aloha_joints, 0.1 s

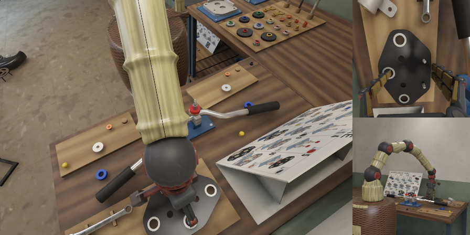R joints 15 32 41 59 0 49 -107, 693 -175 878, -1 0 -100, -100 -4 1, 117. Torso joints 252. Camera 807 -197 1422, -54 20 -82, 43 90 -7
[0.257, 0.553, 0.712, 1.026, -0.006, 0.851, -1.864, 0.88, 0.252]

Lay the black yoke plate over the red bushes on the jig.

[0.257, 0.554, 0.711, 1.025, -0.006, 0.853, -1.856, 0.58, 0.252]
